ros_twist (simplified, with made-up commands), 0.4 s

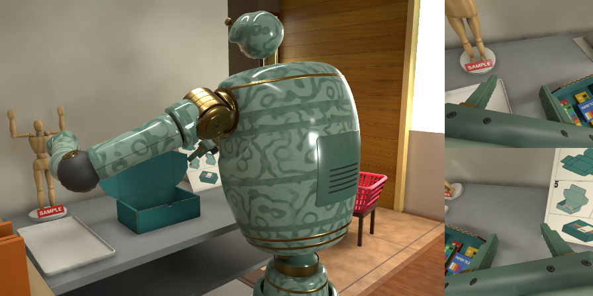R 603 -79 901, 69 35 -64, 45 -89 -1, 75. L 609 394 902, 68 -38 -63, -48 -88 0, 75. Base. Camera -623 766 1209, 77 -62 -18, -63 -78 -2

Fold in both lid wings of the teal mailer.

right_twist: {linear: {x: -0.003, y: 0.027, z: -0.002}, angular: {x: 0.00, y: 0.00, z: 0.02}}
right_gripper: {position: 0.075}
left_twist: {linear: {x: -0.005, y: -0.027, z: 0.001}, angular: {x: 0.00, y: 0.00, z: 0.00}}
left_gripper: {position: 0.075}
cmd_vel: {linear: {x: 0.000, y: 0.000}, angular: {z: 0.000}}
